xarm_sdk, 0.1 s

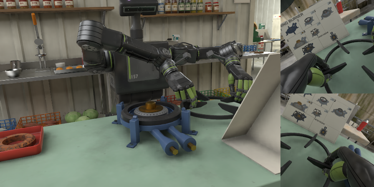R 429 72 48, 13 22 -97, 99 0 13, 2, tips 15 38 124, 23 56 125, 9 55 125, -10 41 57, -22 41 51. L 427 274 49, 14 -22 -97, -99 2 -14, 2, tips 15 -42 124, 20 -59 126, 5 -59 125, -13 -59 121, -28 -55 110. Base. Camera 1195 -368 325, -92 29 -25, 31 95 -5
right.set_servo_cartesian([429.0, 71.7, 48.1, 172.4, -12.8, 91.4])
right.set_gripper_position(18)
right.move_thumb(15.5, 38.4, 124.0)
right.move_index(22.8, 55.6, 125.2)
right.move_middle(9.3, 55.2, 124.9)
right.move_ring(-9.6, 41.3, 56.8)
right.move_little(-21.5, 41.0, 51.5)
left.set_servo_cartesian([426.9, 274.2, 48.9, -171.6, -12.4, -93.0])
left.set_gripper_position(18)
left.move_thumb(15.2, -41.7, 123.7)
left.move_index(20.5, -58.8, 125.6)
left.move_middle(4.7, -58.7, 125.5)
left.move_ring(-12.8, -59.0, 121.2)
left.move_little(-27.7, -55.4, 109.7)
base.move(0.0, 0.0, 0.0)

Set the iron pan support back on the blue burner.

right.set_servo_cartesian([428.5, 71.3, 51.0, 172.3, -12.9, 91.5])
right.set_gripper_position(0)
right.move_thumb(19.1, 68.8, 108.4)
right.move_index(20.8, 39.8, 118.2)
right.move_middle(5.3, 40.2, 115.9)
right.move_ring(-10.6, 42.3, 56.0)
right.move_little(-21.2, 41.0, 51.3)
left.set_servo_cartesian([427.1, 274.6, 52.5, -171.5, -12.4, -92.9])
left.set_gripper_position(0)
left.move_thumb(19.1, -70.8, 108.8)
left.move_index(20.0, -41.8, 118.4)
left.move_middle(4.9, -49.6, 121.6)
left.move_ring(-12.4, -55.7, 119.8)
left.move_little(-27.6, -55.4, 109.7)
base.move(-0.1, 0.0, 0.0)
